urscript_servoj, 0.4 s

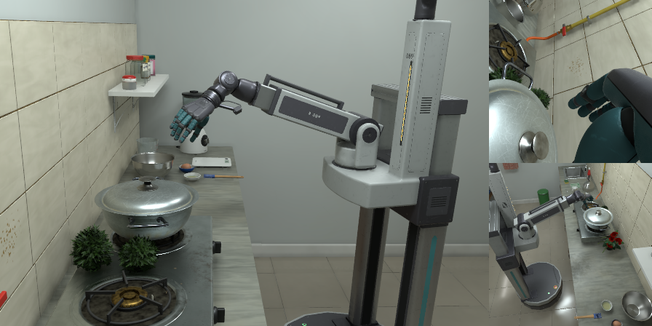R joints 2 108 39 30 -62 -66, 683 66 417, 46 -8 -89, 55 81 21, 79, tips 15 0 122, 21 94 122, 4 94 123, -13 95 119, -28 94 102. Torso joints 714. Base. Camera 920 1499 756, -27 -92 -28, -96 28 3
servoj([0.0342, 1.8907, 0.039, 0.5253, -1.0905, -1.1592])
rq_move(38)
set_thumb([0.015, 0.000, 0.122])
set_index([0.021, 0.094, 0.122])
set_middle([0.004, 0.094, 0.123])
set_ring([-0.013, 0.095, 0.119])
set_little([-0.028, 0.094, 0.102])
set_torso([0.714])
set_base([0.000, 0.000, 0.0000])

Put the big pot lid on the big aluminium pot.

halt
